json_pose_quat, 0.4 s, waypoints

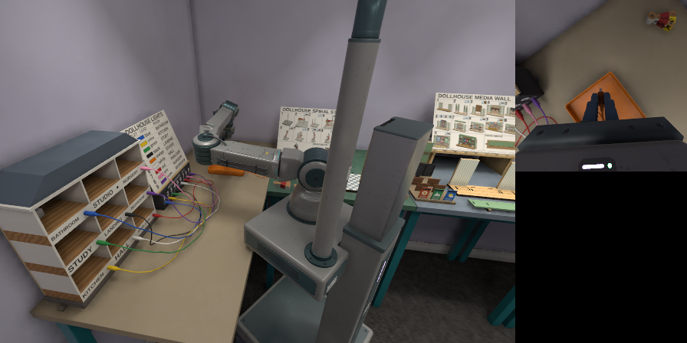R 695 -91 923, 39 3 -92, 8 -100 0, 11. Base. Camera -278 612 1426, 61 -62 -49, -71 -71 2
{"arm": {"position": [0.695, -0.091, 0.923], "rotation": [0.007, -0.979, -0.041, -0.199], "gripper": 0.011}, "base": [0.000, 0.000, 0.000]}

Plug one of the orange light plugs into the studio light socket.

{"arm": {"position": [0.586, 0.008, 0.930], "rotation": [0.014, -0.986, -0.106, -0.129], "gripper": 0.000}}
